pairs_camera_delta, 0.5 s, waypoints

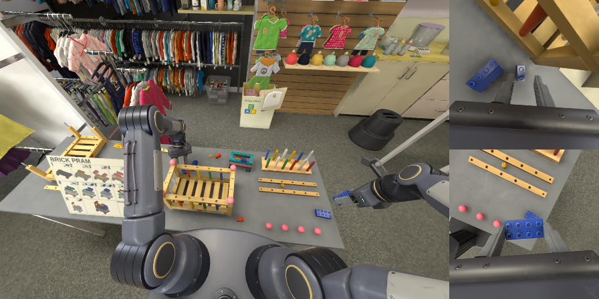R 432 168 549, -9 42 90, 92 -32 24, 63. L -231 88 842, -2 88 48, -82 26 -50, 33. Base. Camera 769, 0 -63 -78

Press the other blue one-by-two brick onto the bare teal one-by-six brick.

R: position x=+0 y=+0 z=+0 grip=-12 | L: position x=-1 y=+9 z=+11 rotation rx=+0.6 ry=+0.1 rz=+0.2 | base forward=+0 left=+0 turn_left=+0.0
